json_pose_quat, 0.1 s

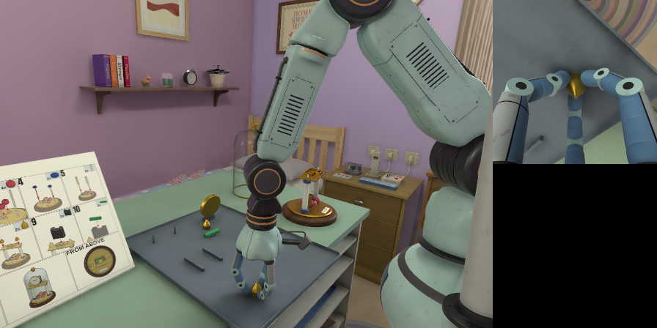R 280 262 871, 0 1 -100, -16 99 1, 18, tips 0 -15 146, 14 8 146, -16 9 146. Base. Camera -68 681 1298, 66 -70 -27, -72 -69 3
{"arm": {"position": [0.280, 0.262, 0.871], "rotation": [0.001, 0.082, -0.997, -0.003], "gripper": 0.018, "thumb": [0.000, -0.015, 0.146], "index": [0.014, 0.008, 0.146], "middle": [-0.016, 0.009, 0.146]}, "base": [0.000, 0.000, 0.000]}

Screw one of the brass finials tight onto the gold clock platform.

{"arm": {"gripper": 0.003, "thumb": [0.000, -0.004, 0.141], "index": [0.001, 0.001, 0.138], "middle": [-0.002, 0.001, 0.139]}}
